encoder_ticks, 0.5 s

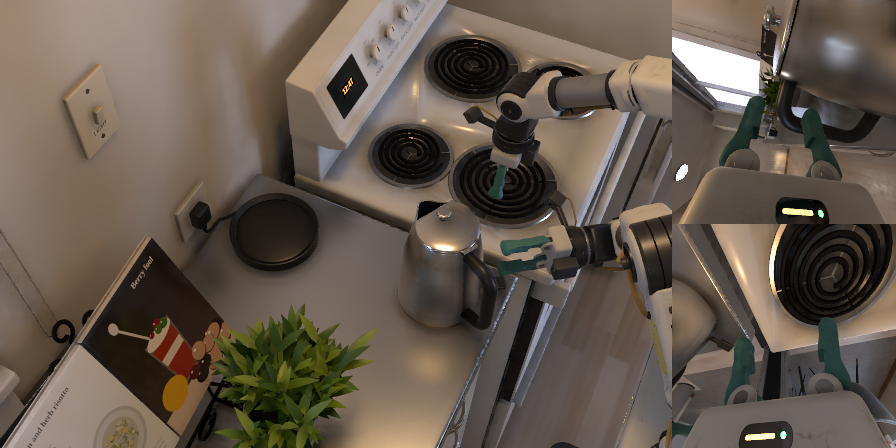R joints 7 26 -1 99 0 55 -8, 483 -239 123, 0 0 -100, 0 -100 0, 72. L joints -35 38 27 115 85 -105 -120, 407 -28 189, 81 59 -3, -2 -2 -100, 42. Torso joints 725. Camera 280 748 1290, 29 -52 -80, -89 -46 -2
2130,2346,2037,3178,2053,2668,1954,72,1649,2481,2359,3354,3020,859,683,42,725

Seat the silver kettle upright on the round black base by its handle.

2130,2347,2038,3179,2054,2666,1954,72,1630,2497,2333,3353,3015,855,700,42,726
